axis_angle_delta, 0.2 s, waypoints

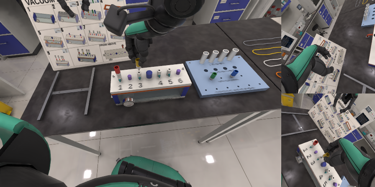R 419 125 995, 1 3 -100, 61 79 3, 10, tips 15 35 124, 24 59 125, 6 60 125, -10 42 58, -22 41 53. L 507 352 1087, 0 0 -100, -94 34 0, 36, tips 15 -21 124, 24 -72 125, 7 -73 125, -10 -40 66, -22 -39 59. Base. Head 17 46. Camera 153 24 1232, 52 21 -83, 29 -96 -5

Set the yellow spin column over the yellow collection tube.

right position: -0.1 0.0 -0.7; rotation: 0.25 0.96 0.09 0.6; gripper: 0.0; thumb: 0.1 0.6 -0.2; index: -0.1 -0.3 -0.1; middle: 0.0 -0.2 -0.1; ring: 0.0 0.0 0.0; little: 0.0 0.0 0.0
left position: 0.0 0.0 0.0; gripper: 3.6; thumb: 0.0 0.0 0.0; index: 0.0 0.0 0.0; middle: 0.0 0.0 0.0; ring: 0.0 0.0 0.0; little: 0.0 0.0 0.0
base: 0.0 0.0 0.0
